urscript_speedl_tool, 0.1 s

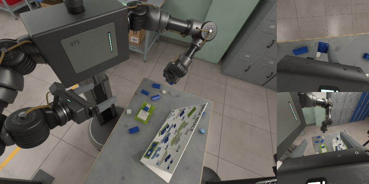R -116 387 265, 63 31 71, 77 -22 -60, 110. L 273 813 671, 26 92 29, 74 1 -68, 31. Base. Camera 1715, 2 82 57, 100 -3 0

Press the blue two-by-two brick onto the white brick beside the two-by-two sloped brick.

speedl(in_tool([0.000, 0.000, 0.000, 0.00, 0.00, 0.00]), a=5) # right
rq_move(0) # right
speedl(in_tool([0.028, 0.101, -0.025, -0.24, 0.01, 0.60]), a=5) # left
rq_move(254) # left
set_base([0.000, 0.000, 0.00])
